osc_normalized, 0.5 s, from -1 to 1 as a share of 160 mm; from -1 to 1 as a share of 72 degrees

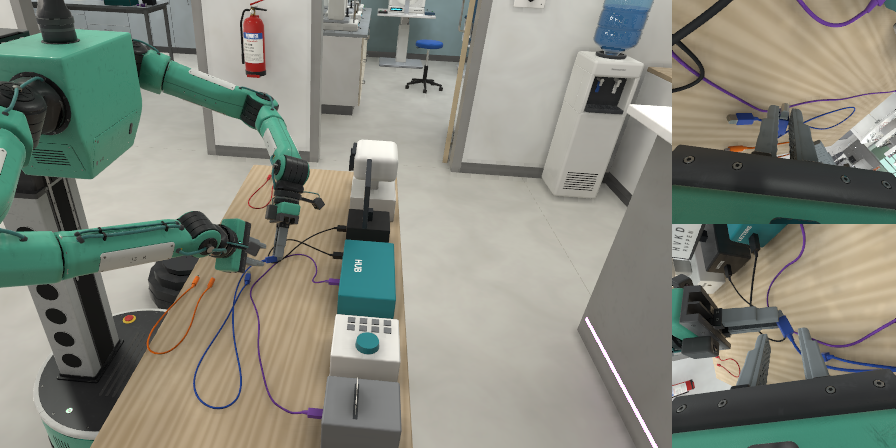R 551 -220 937, 41 65 -64, -1 -70 -71, 31. L 584 -156 901, -7 -60 -80, 40 -75 53, 12. Base. Camera 775 -1107 1573, -5 85 -52, 100 8 4

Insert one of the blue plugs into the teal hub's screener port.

[0.012, 0.140, -0.016, 0.000, 0.000, 0.000, 0.44, 0.100, -0.003, 0.075, -0.156, -0.039, -0.338, 1.00, 0.000, 0.000, 0.000]
